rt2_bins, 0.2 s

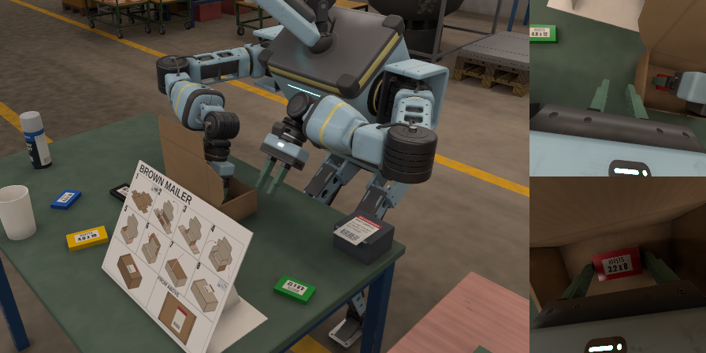R 534 -34 20, 31 1 -95, 3 -100 0, 90. L 468 129 109, 63 1 -78, 2 -100 0, 30. Base. Camera 1154 882 727, -58 -64 -50, -74 67 0

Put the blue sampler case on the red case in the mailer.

0 122 128 160 128 128 128 45 128 128 128 128 128 128 185 128 128 128
